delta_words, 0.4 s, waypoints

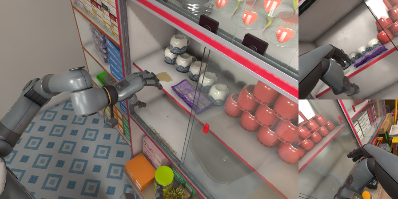R 77 601 203, 39 48 79, 85 15 -51, 96, tips 17 -13 122, 29 106 124, 6 107 125, -18 107 121. L 3 547 532, 55 76 35, -59 65 -47, 64, tips 17 -7 124, 27 -87 125, 6 -87 125, -16 -88 121. Camera 1569, 0 73 68, 100 0 0

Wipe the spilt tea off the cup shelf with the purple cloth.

R right 0 tipaway 0 L right 25 up 4 near 9 tipaway 3 ccw 1 tipleft 2 open 1t500501499i500500500m500500500r500500500
